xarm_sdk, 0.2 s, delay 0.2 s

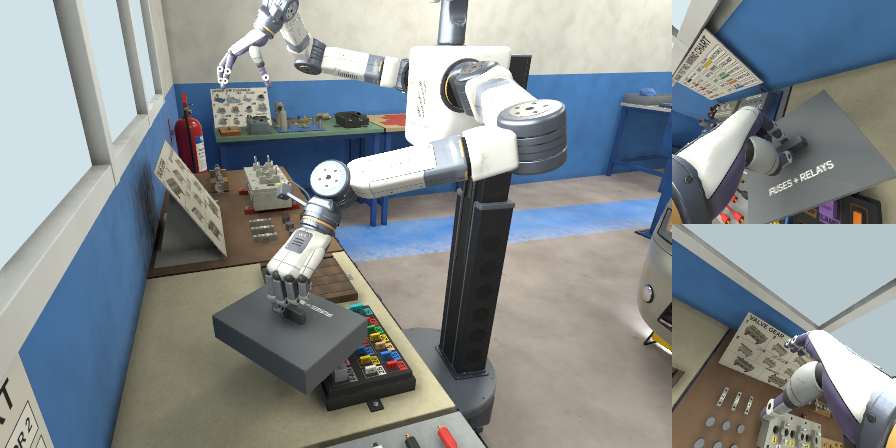R 596 -63 1261, 0 0 -100, 100 0 0, 96, tips 15 -12 123, 21 106 124, 4 106 125, -13 107 122, -28 104 102. L 548 533 946, 4 4 -100, -73 -68 -5, 0, tips 15 -37 124, 16 -58 125, 7 -45 63, -10 -42 56, -22 -42 51. Base. Camera 579 1133 1352, -17 -90 -39, -98 19 0
right.set_servo_cartesian([595.5, -62.8, 1261.0, -180.0, -0.1, 90.0])
right.set_gripper_position(850)
right.move_thumb(15.0, -12.0, 123.1)
right.move_index(21.1, 105.6, 124.2)
right.move_middle(4.0, 106.3, 125.3)
right.move_ring(-12.5, 106.7, 121.6)
right.move_little(-28.1, 104.4, 102.2)
left.set_servo_cartesian([548.1, 533.2, 945.5, -176.9, 0.0, -47.2])
left.set_gripper_position(1)
left.move_thumb(14.6, -36.6, 123.7)
left.move_index(16.2, -58.4, 125.4)
left.move_middle(6.6, -45.0, 62.8)
left.move_ring(-10.3, -42.1, 56.3)
left.move_little(-21.8, -41.8, 51.4)
base.move(0.0, 0.0, 0.0)

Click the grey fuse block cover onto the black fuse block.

right.set_servo_cartesian([595.4, -63.0, 1261.1, -180.0, 0.0, 90.0])
right.move_thumb(14.9, -12.0, 123.1)
left.set_servo_cartesian([497.4, 524.0, 945.9, -177.1, -0.1, -62.0])
left.set_gripper_position(0)
left.move_thumb(21.3, -75.9, 101.3)
left.move_index(24.6, -18.1, 99.5)
left.move_middle(6.5, -45.0, 62.7)
left.move_ring(-10.5, -42.3, 56.1)
left.move_little(-21.4, -41.7, 51.5)
base.move(0.0, 0.2, 0.0)
